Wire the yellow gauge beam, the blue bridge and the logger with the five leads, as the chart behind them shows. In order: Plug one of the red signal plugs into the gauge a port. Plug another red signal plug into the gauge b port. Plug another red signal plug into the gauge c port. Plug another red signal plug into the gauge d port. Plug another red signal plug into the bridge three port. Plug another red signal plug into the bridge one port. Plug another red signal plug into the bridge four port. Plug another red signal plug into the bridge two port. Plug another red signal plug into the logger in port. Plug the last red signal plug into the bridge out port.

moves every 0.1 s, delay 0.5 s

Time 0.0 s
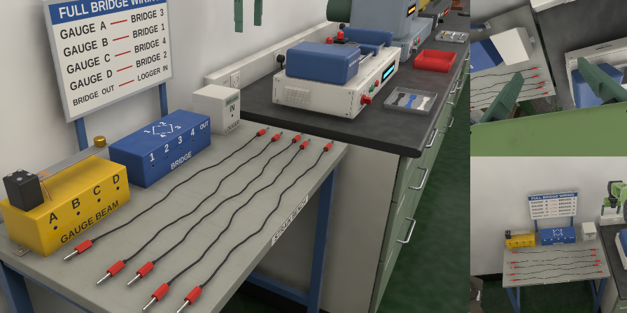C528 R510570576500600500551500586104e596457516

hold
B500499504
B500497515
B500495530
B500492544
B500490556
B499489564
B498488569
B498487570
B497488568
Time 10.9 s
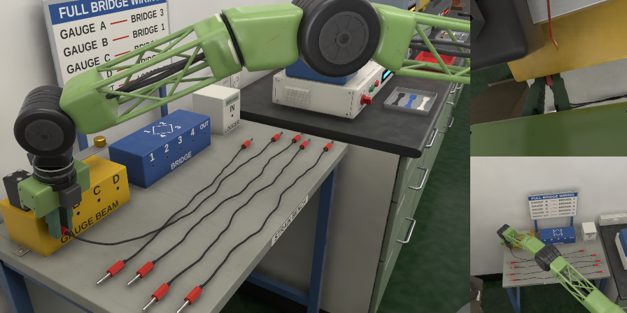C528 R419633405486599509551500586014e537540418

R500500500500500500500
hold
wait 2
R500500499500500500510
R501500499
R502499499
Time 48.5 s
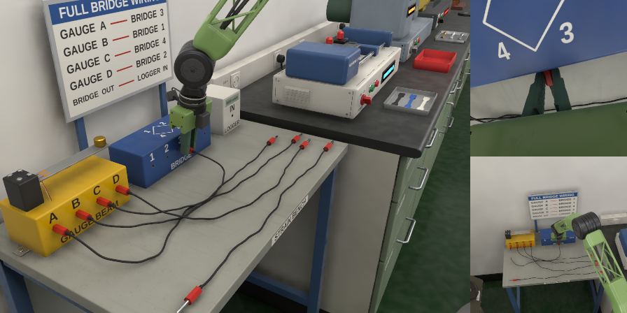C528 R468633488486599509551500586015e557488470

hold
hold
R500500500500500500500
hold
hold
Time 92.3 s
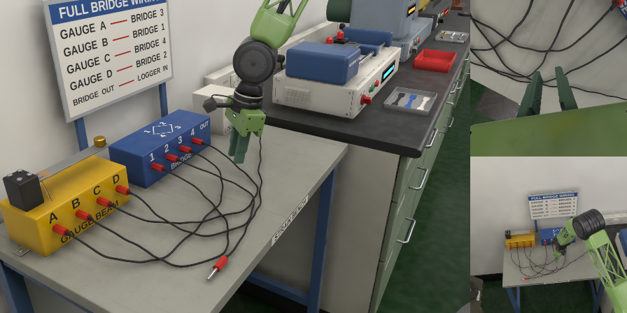C528 R499626457483598498456494590025e571465452

R496504439498480499500
R495507445499482499500
R494512459499487499500
R494517473499493500500
R495514487499497500500
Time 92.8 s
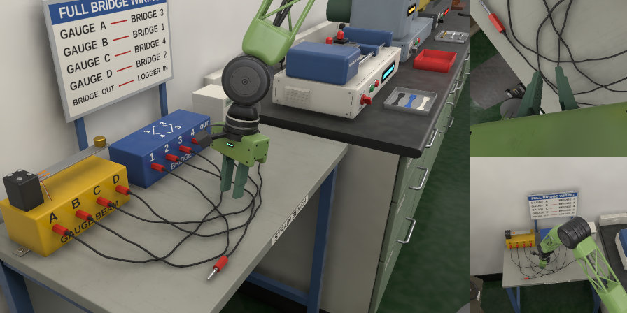C528 R498626420488599489423498564025e569468431

R498507494500498500500
R499503498
hold
hold
hold
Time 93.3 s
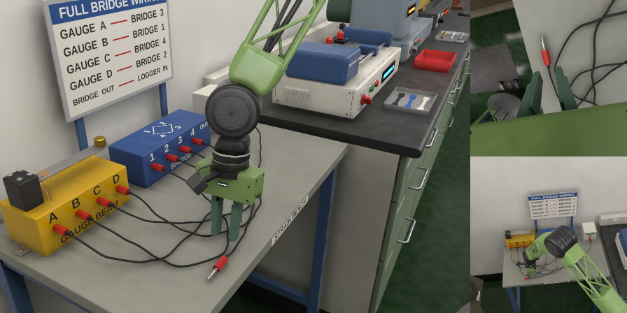C528 R495632397492599485410500543025e565476419

R498505495499502500500
R495510490499503500500
R494514488500503500500
R494514489500503500500
R496515493500503500500
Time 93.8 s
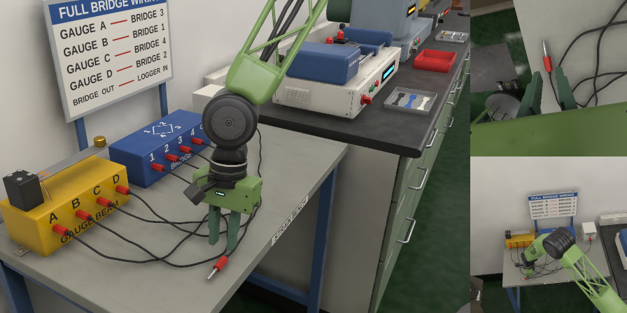C528 R494633396493599485409500542025e564477419

R498514498
R503509505
R506506511
R505503509
R502502503
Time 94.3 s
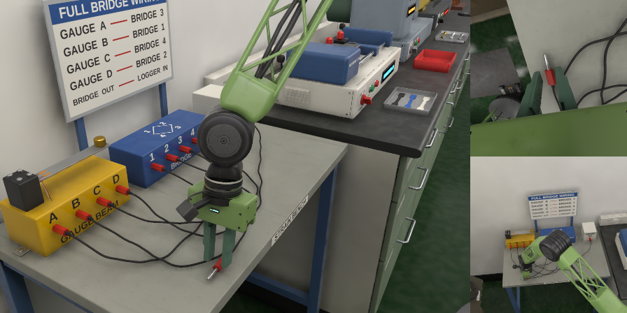C528 R492641391492598485412500547025e561483415

hold
hold
hold
R500501500500500500490
R500501500500500500490
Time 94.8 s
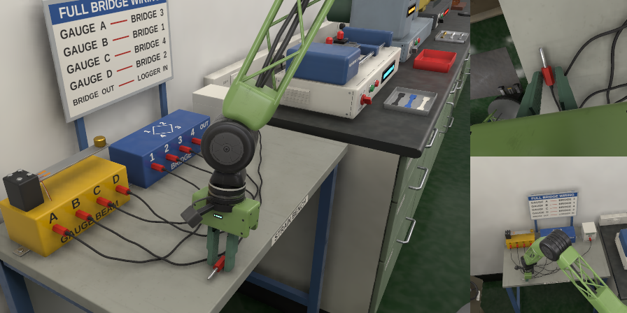C528 R494643394492598485412500548024e560484416

R500501500500500500490
R500501500500500500491
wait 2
R500500500
R500498500
R500495501
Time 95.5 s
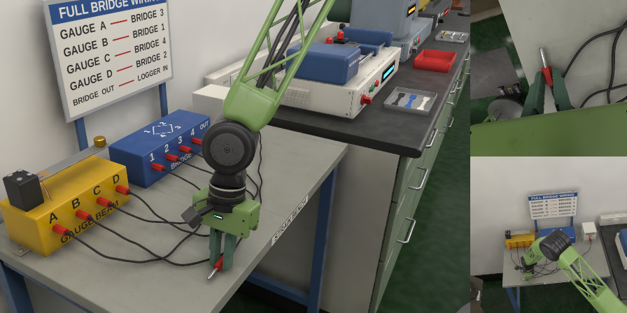C528 R494644394492598485412500548015e560484416

R501487506500502500500
R501478512500505500500
R501471523500511500500
R501469533500518500500
R501474542500522500500
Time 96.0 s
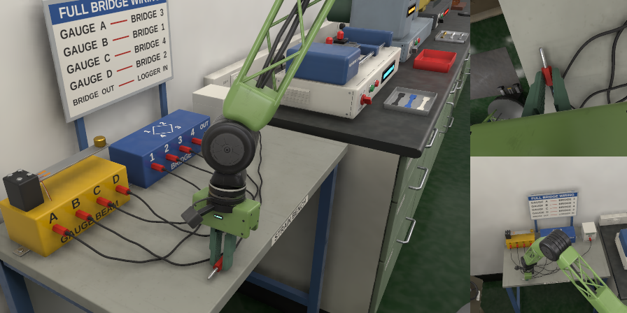C528 R494643394492598485412500548014e560483416

R501483548500523500500
R501493553500523500500
R501498555500523500500
R501500555500523500500
R501501556500523499500
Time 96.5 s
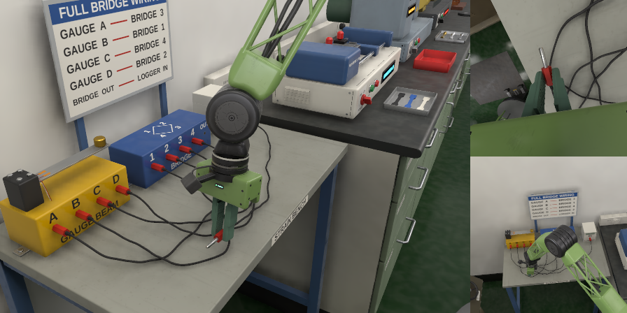C528 R494630406488598487424500565014e567471426

R500502556501524500500
R501502556501524500500
R502501555500523500500
R501501556500523500500
R501501556500523500500
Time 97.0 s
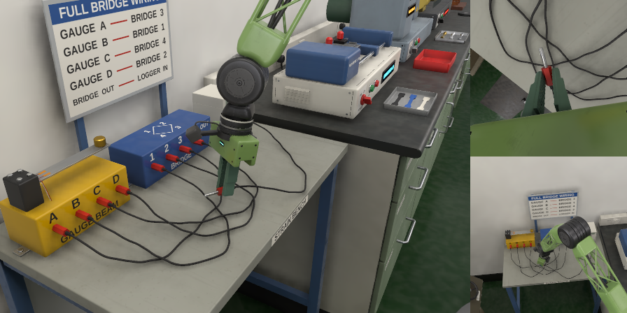C528 R494627436484598492460501592014e568468444

R501502556501523500500
R501501556501524500500
R501501555500523500500
R499503551500520500500
R496506544500517500500
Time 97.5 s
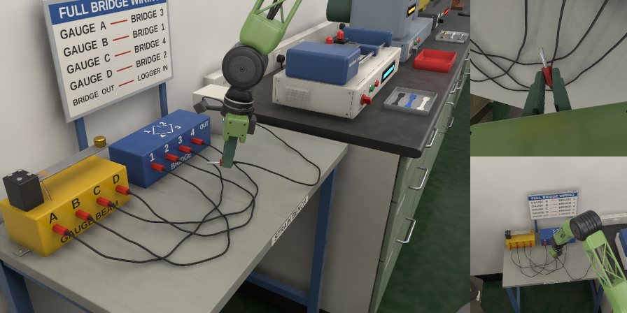C528 R495628467482598500504501600014e568469462

R491510531501511500500
R489511519501505500500
R490508509500502500500
R495505504
R498502501
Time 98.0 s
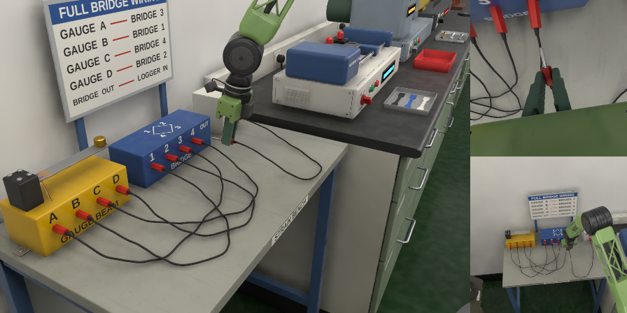C528 R494629496484598507544501590014e568472478

hold
hold
hold
R500500504
R499500508501500500500
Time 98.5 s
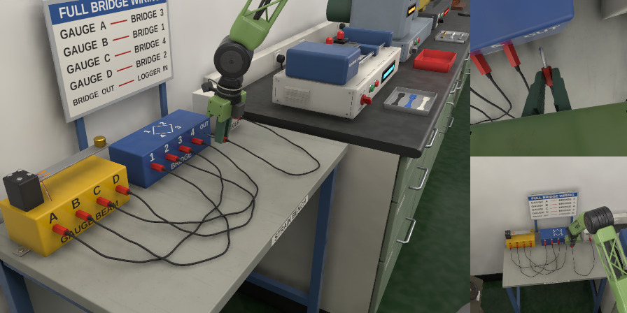C528 R490633504485598508551501586014e566478482

R497500508
R496499506
R495499505
R493500505
R490501506
R488500507
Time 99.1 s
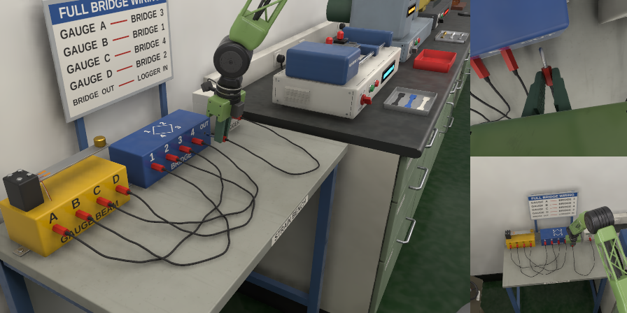C528 R489633506485598509551500586014e565478483

R488500507
R487500507
R487500507
R487500508
R491500505
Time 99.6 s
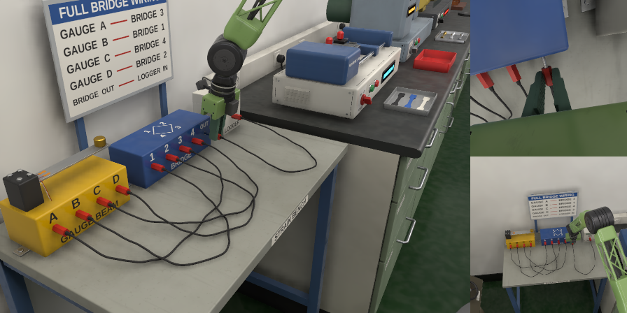C528 R485633509485598509551500586014e564481484

hold
R496500501
R499500499
R500500499
hold
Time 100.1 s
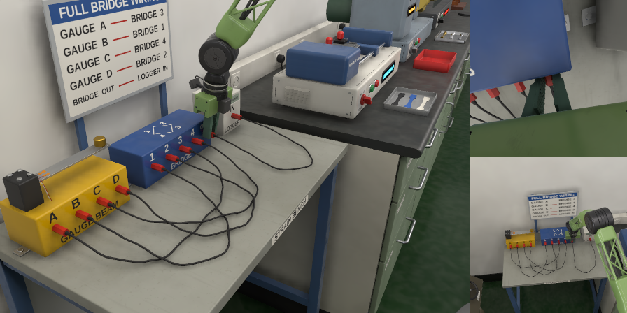C528 R482633511486599509551500586014e563483486

hold
R501500500500500500517
hold
hold
hold
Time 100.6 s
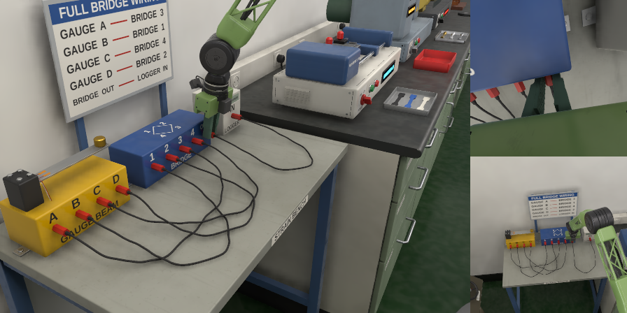C528 R482633511485598509551500586014e563483486

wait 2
R500499500
R500498500
R501493499
R503486498
R507478495
R512472492
